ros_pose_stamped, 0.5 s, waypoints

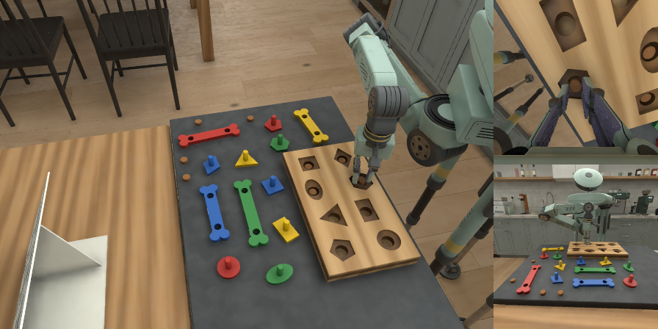R 403 106 57, 0 0 -100, 100 0 0, 21. Base. Camera 555 789 822, 15 -64 -75, -98 -22 -1
pose: {position: {x: 0.4031, y: 0.1061, z: 0.0566}, orientation: {x: 0.708, y: 0.706, z: 0.000, w: 0.001}}
gripper: {position: 0.0212}
base: {forward: 0.0000, left: 0.0000, turn_left: 0.000}

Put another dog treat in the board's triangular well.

pose: {position: {x: 0.4044, y: 0.1056, z: 0.0577}, orientation: {x: 0.705, y: 0.709, z: 0.000, w: 0.001}}
gripper: {position: 0.0362}
base: {forward: -0.0001, left: -0.0001, turn_left: 0.000}
